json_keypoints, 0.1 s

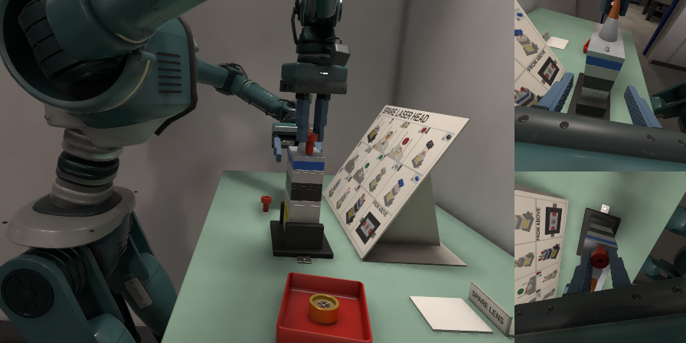R 376 -45 220, 1 0 -100, -87 -49 -1, 25. L 375 95 155, 1 -94 -34, -100 -1 0, 76. Base. Camera 276 -717 304, 1 97 -22, 100 0 5
{"right": {"points": [374.7, -44.7, 339.9, 395.0, -33.7, 220.0, 356.1, -55.8, 219.7]}, "left": {"points": [374.2, 207.9, 194.9, 327.1, 94.6, 154.4, 423.1, 95.2, 154.8]}, "base": [0.0, 0.0, 0.000]}

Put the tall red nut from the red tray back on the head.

{"right": {"points": [375.5, -45.7, 343.4, 393.4, -40.3, 223.6, 360.2, -50.6, 223.2]}, "left": {"points": [374.7, 207.8, 194.6, 327.7, 94.5, 154.1, 423.6, 95.1, 154.4]}, "base": [-0.1, 0.0, 0.000]}
